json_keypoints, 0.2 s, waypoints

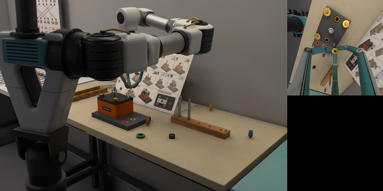R 538 -47 149, 1 -1 -100, 92 -38 1, 18, tips 0 -15 198, 13 7 198, -14 8 199. Base. Camera -668 -609 532, 88 36 -31, 38 -92 -1
{"arm": {"points": [537.0, -45.2, 269.0, 520.5, -39.5, 148.8, 555.3, -53.9, 149.2], "thumb": [0.0, -14.6, 197.9], "index": [12.9, 7.4, 198.2], "middle": [-14.0, 8.2, 198.6]}, "base": [0.0, 0.0, 0.000]}

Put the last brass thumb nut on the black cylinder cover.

{"arm": {"points": [533.3, -35.2, 258.9, 522.5, -32.4, 138.9, 544.1, -40.7, 139.0], "thumb": [0.0, 1.3, 192.7], "index": [-9.8, -3.9, 188.2], "middle": [11.4, -5.6, 187.5]}, "base": [-0.1, -0.1, 0.000]}
